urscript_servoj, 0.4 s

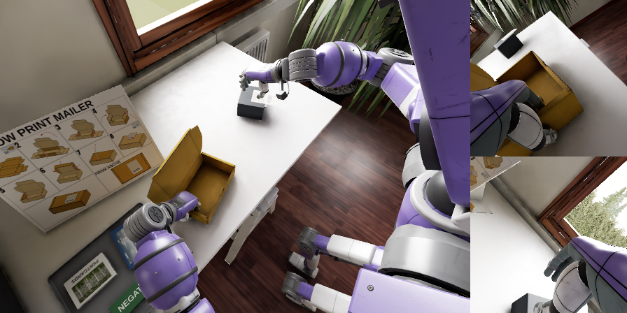R joints 81 66 -50 123 35 -77 50, 547 -285 941, 20 -18 -96, 98 -1 21, 42, tips 15 19 124, 21 75 126, 4 75 125, -12 76 122. L joints 68 32 -37 82 76 -82 -64, 518 137 759, 0 3 -100, -1 100 3, 4, tips 15 -43 123, 21 -62 124, 4 -61 124, -12 -59 119. Torso joints 379. Base. Camera 300 249 1464, 26 -46 -85, -85 -53 3
servoj([1.4076, 1.1442, -0.8661, 2.1517, 0.6113, -1.3424, 0.8704]) # right
rq_move(144) # right
set_thumb([0.015, 0.019, 0.124]) # right
set_index([0.021, 0.075, 0.126]) # right
set_middle([0.004, 0.075, 0.125]) # right
set_ring([-0.012, 0.076, 0.122]) # right
servoj([1.1846, 0.5501, -0.6415, 1.4233, 1.3309, -1.4338, -1.1129]) # left
rq_move(246) # left
set_thumb([0.015, -0.043, 0.123]) # left
set_index([0.021, -0.062, 0.124]) # left
set_middle([0.004, -0.061, 0.124]) # left
set_ring([-0.012, -0.059, 0.119]) # left
set_torso([0.379])
set_base([0.000, 0.000, 0.0000])

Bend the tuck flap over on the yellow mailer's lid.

servoj([1.4074, 1.1430, -0.8664, 2.1504, 0.6098, -1.3414, 0.8705]) # right
rq_move(143) # right
set_index([0.021, 0.076, 0.125]) # right
servoj([1.1823, 0.5480, -0.6435, 1.4207, 1.3289, -1.4310, -1.1155]) # left
rq_move(255) # left
set_thumb([0.014, -0.067, 0.111]) # left
set_index([0.020, -0.046, 0.118]) # left
set_middle([0.004, -0.054, 0.122]) # left
set_ring([-0.012, -0.053, 0.116]) # left
set_base([-0.002, -0.001, 0.0007])
